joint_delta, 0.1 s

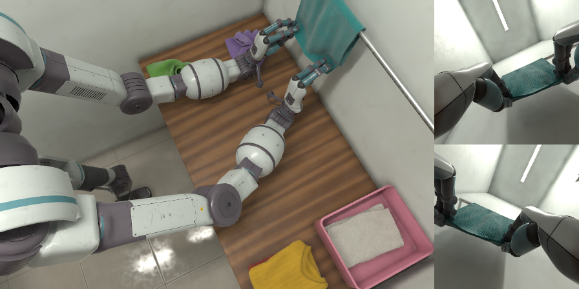R joints 62 11 -69 47 -117 -85 157, 885 -17 304, 89 16 42, -41 -7 91, 0, tips 20 47 154, 31 62 155, 6 61 155. L joints 43 -1 -1 53 -3 70 7, 872 154 294, 90 -12 42, 42 -5 -91, 0, tips 22 -47 154, 31 -63 155, 5 -60 154. Torso joints 535. Base. Camera 346 -388 1148, 13 30 -94, 91 -41 0

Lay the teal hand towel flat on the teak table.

R499501500503500500498500t505536484i497477490m501489494 L497500500506500497500500t503466485i497523489m502509495
